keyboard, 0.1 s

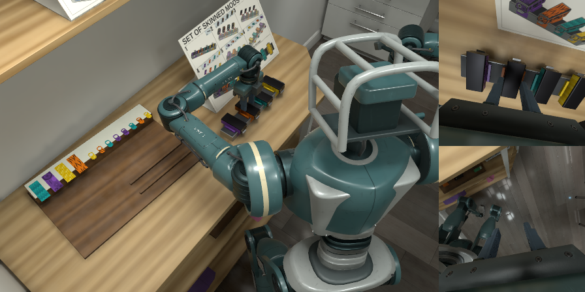R 482 872 834, 0 100 0, 76 -1 65, 50. L 68 1003 932, 0 100 0, 62 0 78, 34. Base. Camera 1876, -2 80 60, 100 3 0

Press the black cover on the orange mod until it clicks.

L> x3
